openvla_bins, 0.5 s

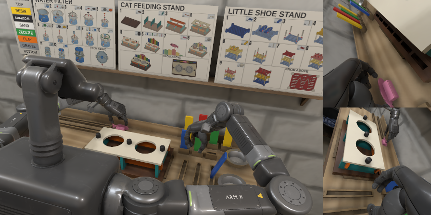R 130 155 909, -4 88 47, -71 -36 61, 32, tips 15 23 124, 24 70 126, 7 70 126, -10 41 64, -22 40 59. L -227 81 1246, 1 69 72, -97 -17 17, 41, tips 15 -8 124, 15 -85 125, 6 -43 74, -10 -40 66, -22 -39 60. Base. Camera 1510, 3 -88 -47

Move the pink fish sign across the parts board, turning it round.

136 130 124 127 125 127 85 128 128 128 128 128 128 128 128 128 128 128 129 128 128 128 130 135 134 129 130 129 110 128 128 128 128 128 128 128 128 128 128 128 128 128 128 128 128 128 128
